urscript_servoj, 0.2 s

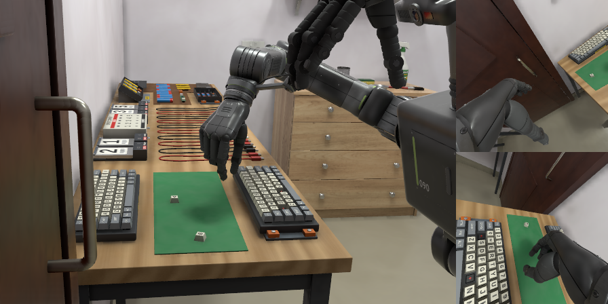R joints 131 43 -100 107 102 -59 16, 519 -91 78, -4 -3 -100, 66 75 -5, 11, tips 15 28 124, 15 65 126, 6 44 74, -10 40 66, -21 39 59. L joints 153 55 -83 92 97 -106 39, 462 299 320, 0 0 -100, -100 0 0, 96, tips 15 12 123, 21 -106 124, 4 -106 125, -13 -107 122, -28 -104 102. Torso joints 128. Base. Camera 678 793 387, -17 -94 -29, -99 16 4
servoj([2.2802, 0.7558, -1.7400, 1.8654, 1.7742, -1.0329, 0.2820]) # right
rq_move(225) # right
set_thumb([0.015, 0.028, 0.124]) # right
set_index([0.015, 0.065, 0.126]) # right
set_middle([0.006, 0.044, 0.074]) # right
set_ring([-0.010, 0.040, 0.066]) # right
set_little([-0.021, 0.039, 0.059]) # right
servoj([2.6640, 0.9573, -1.4414, 1.6104, 1.6973, -1.8517, 0.6788]) # left
rq_move(0) # left
set_thumb([0.015, 0.012, 0.123]) # left
set_index([0.021, -0.106, 0.124]) # left
set_middle([0.004, -0.106, 0.125]) # left
set_ring([-0.013, -0.107, 0.122]) # left
set_little([-0.028, -0.104, 0.102]) # left
set_torso([0.128])
set_base([0.000, 0.000, 0.0000])

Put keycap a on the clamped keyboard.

servoj([2.0195, 0.7052, -1.4832, 1.5607, 1.9134, -1.1876, -0.3391]) # right
rq_move(224) # right
set_middle([0.007, 0.043, 0.074]) # right
set_little([-0.022, 0.039, 0.060]) # right
servoj([2.6672, 0.9560, -1.4419, 1.6076, 1.6983, -1.8532, 0.6775]) # left
set_base([0.000, 0.000, -0.0002])
